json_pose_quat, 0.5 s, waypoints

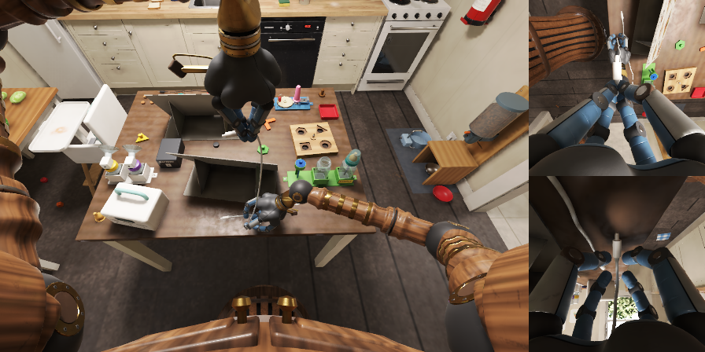R 458 54 45, -6 63 -77, -76 47 45, 32, tips 0 -26 179, 25 0 178, 0 26 179, -26 0 179. L 456 35 573, 0 0 -100, 72 69 0, 1, tips 0 11 182, 10 1 183, 0 -9 183, -9 1 183. Base. Head 0 57. Camera 107 0 939, 54 0 -84, 0 -100 0
{"right": {"position": [0.458, 0.054, 0.045], "rotation": [0.114, -0.404, 0.851, 0.316], "gripper": 0.032, "thumb": [0.000, -0.026, 0.179], "index": [0.025, 0.000, 0.178], "middle": [0.000, 0.026, 0.179], "ring": [-0.026, 0.000, 0.179]}, "left": {"position": [0.456, 0.035, 0.573], "rotation": [0.001, -0.392, -0.920, 0.001], "gripper": 0.001, "thumb": [0.000, 0.011, 0.182], "index": [0.010, 0.001, 0.183], "middle": [0.000, -0.009, 0.183], "ring": [-0.009, 0.001, 0.183]}, "base": [0.000, 0.000, 0.000], "head": [0.001, 0.999]}

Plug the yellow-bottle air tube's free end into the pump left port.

{"right": {"gripper": 0.013, "thumb": [0.000, -0.016, 0.179], "index": [0.018, 0.000, 0.179], "middle": [0.000, 0.017, 0.179], "ring": [-0.015, 0.000, 0.179]}, "left": {"position": [0.457, 0.035, 0.573], "gripper": 0.000, "thumb": [0.000, -0.008, 0.171], "index": [-0.019, 0.000, 0.168], "middle": [0.000, 0.018, 0.168], "ring": [0.018, 0.000, 0.168]}, "head": [-0.002, 0.999]}
